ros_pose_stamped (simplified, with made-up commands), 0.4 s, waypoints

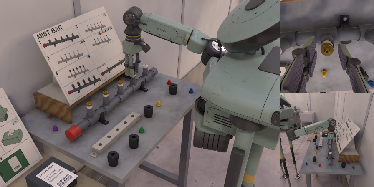R 697 -240 121, 0 0 -100, -9 -100 0, 38. Base. Camera -32 819 798, 46 -71 -53, -84 -55 0
pose: {position: {x: 0.6966, y: -0.2398, z: 0.1208}, orientation: {x: -0.999, y: 0.047, z: 0.000, w: 0.001}}
gripper: {position: 0.0382}
base: {forward: 0.0000, left: 0.0000, turn_left: 0.000}

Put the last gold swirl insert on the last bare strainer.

pose: {position: {x: 0.6967, y: -0.2400, z: 0.1417}, orientation: {x: -0.999, y: 0.047, z: 0.000, w: 0.001}}
